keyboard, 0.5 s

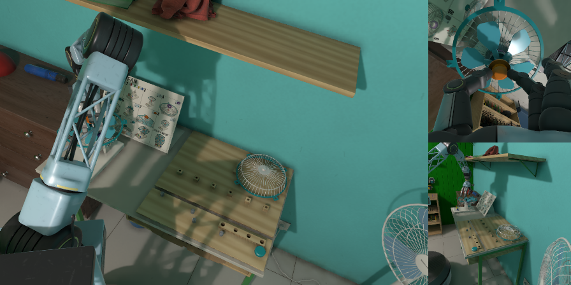R -404 914 993, 1 100 -4, 33 -4 -94, 30, tips 0 -27 175, 30 94 177, 0 26 178, -30 94 176. Camera 1151, 10 71 70, 99 -14 0

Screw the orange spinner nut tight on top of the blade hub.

> a3 f15 s2 x15
